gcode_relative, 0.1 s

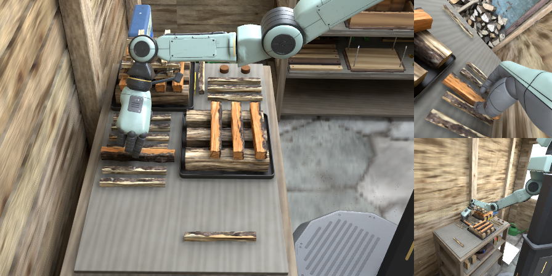R 579 474 57, 16 8 -98, -54 84 -2, 16, tips 19 28 149, 21 73 150, 8 53 86, -13 49 76. Base. Camera -137 1154 1015, 42 -59 -69, -81 -59 1

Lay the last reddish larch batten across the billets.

G91 G1 X-0.1 Y-0.2 Z6.0 A-0.2 B-0.1 C0.0 S21.2
M100 (thumb) 0.0 -0.9 0.0
M100 (index) -0.4 3.9 -0.1
M100 (ring) 0.0 0.0 1.4
